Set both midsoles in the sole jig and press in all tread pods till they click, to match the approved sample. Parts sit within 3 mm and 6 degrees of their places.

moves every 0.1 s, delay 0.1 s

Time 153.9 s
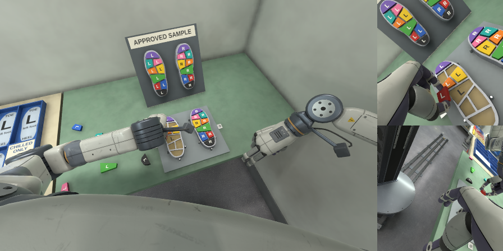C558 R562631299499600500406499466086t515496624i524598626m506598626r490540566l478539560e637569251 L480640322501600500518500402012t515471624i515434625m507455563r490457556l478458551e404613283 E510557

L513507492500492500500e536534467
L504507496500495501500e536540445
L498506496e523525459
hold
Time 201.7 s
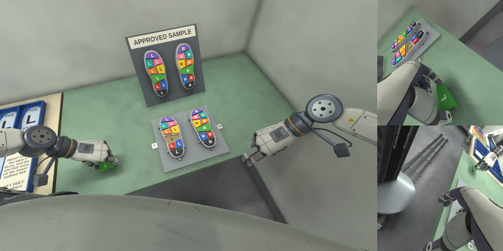C558 R562631299499600500406499466086t515496624i524598626m506598626r490540566l478539560e637569251 L427648299500600500402500482035t515488624i516420625m507457569r490460561l479460555e365539259 E510557

L526475512500498500500m500500497r500500497l500500498
L542479518500497500500
L551488522500497500500m500500497r500499497l500499498
L551496524500497500500
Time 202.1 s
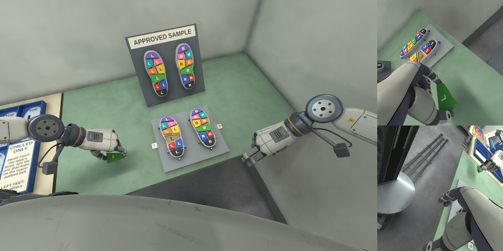C558 R562632299499600500406499466086t515496624i524598626m506598626r490540566l478539560e637569251 L442640305500600500402500479035t515489624i516420626m507457566r490460558l479460553e364546262 E510557

L551499526500496500500e509597505
L552499527500495500500m500499498r500499499l500499499e523595514
L556499527501496500500
L556501526500497500500
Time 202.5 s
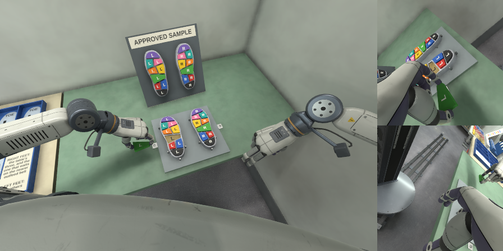C558 R562631299499600500406499466086t515496624i524598626m506598626r490540566l478539560e637569252 L462639315500600500403500474036t515489624i516420626m507456563r490459557l478458552e369577265 E510557

L553503524500497500500m500499500r499499499l500500499
L548504521500497500500
L534507514501498500500
L520509508
